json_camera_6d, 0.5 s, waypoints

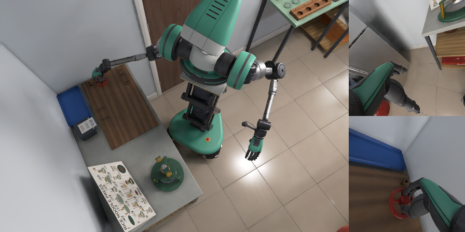R -557 -271 1801, 4 38 92, -99 -10 8, 22, tips 15 29 124, 24 66 126, 6 66 125, -10 42 57, -22 41 52. L 470 210 1501, 6 37 93, 33 -88 34, 96, tips 15 12 123, 21 -101 126, 4 -106 126, -13 -107 122, -28 -104 102. Base. Camera 1609, -5 -39 -92
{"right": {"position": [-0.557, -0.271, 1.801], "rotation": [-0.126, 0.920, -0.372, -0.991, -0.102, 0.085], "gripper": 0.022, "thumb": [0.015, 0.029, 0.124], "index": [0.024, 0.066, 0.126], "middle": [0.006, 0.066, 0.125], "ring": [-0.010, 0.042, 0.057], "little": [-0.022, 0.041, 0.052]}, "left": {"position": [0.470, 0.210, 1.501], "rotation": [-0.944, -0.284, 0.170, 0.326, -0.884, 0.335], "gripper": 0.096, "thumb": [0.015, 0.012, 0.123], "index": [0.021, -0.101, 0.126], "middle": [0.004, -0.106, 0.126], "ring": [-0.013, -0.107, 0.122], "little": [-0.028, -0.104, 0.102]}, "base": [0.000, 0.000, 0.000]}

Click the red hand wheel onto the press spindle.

{"right": {"position": [-0.510, -0.212, 1.709], "rotation": [0.240, 0.892, -0.384, -0.970, 0.239, -0.050], "gripper": 0.007, "thumb": [0.017, 0.052, 0.116], "index": [0.022, 0.054, 0.122], "middle": [0.006, 0.056, 0.121], "ring": [-0.010, 0.043, 0.056], "little": [-0.022, 0.042, 0.051]}, "left": {"position": [0.470, 0.211, 1.501], "rotation": [-0.944, -0.285, 0.167, 0.326, -0.883, 0.339], "gripper": 0.096, "thumb": [0.015, 0.012, 0.123], "index": [0.021, -0.105, 0.125], "middle": [0.004, -0.106, 0.126], "ring": [-0.013, -0.107, 0.122], "little": [-0.028, -0.104, 0.102]}, "base": [0.000, 0.000, -0.001]}
